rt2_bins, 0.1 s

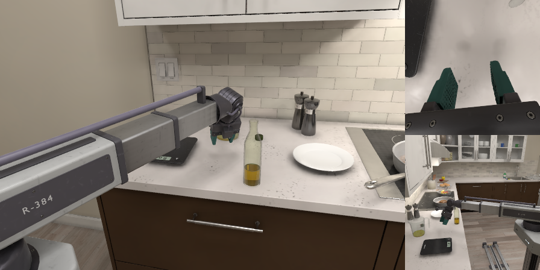R 740 -250 96, 42 22 -88, 46 -89 -1, 50. Base. Camera -173 -429 529, 88 24 -41, 25 -97 -4

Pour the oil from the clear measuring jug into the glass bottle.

0 143 118 128 128 128 128 119 128 128 128
